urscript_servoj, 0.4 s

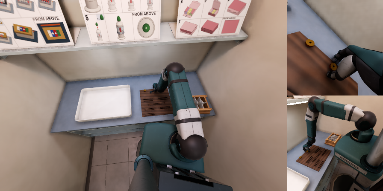R joints -16 74 93 -24 -1, 598 170 23, 0 -1 -100, 96 29 0, 37, tips 15 21 124, 23 73 125, 6 73 125. Torso joints 870. Base. Camera 4 185 964, 47 9 -88, 18 -98 0
servoj([-0.2800, 1.2978, 1.6239, -0.4252, -0.0220])
rq_move(156)
set_thumb([0.015, 0.021, 0.124])
set_index([0.023, 0.073, 0.125])
set_middle([0.006, 0.073, 0.125])
set_torso([0.870])
set_base([0.000, 0.000, 0.0000])

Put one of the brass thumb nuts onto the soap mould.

servoj([-0.2804, 1.3009, 1.6214, -0.4274, -0.0216])
rq_move(183)
set_thumb([0.015, 0.027, 0.124])
set_index([0.023, 0.069, 0.125])
set_middle([0.006, 0.068, 0.125])
set_base([0.000, 0.000, -0.0002])
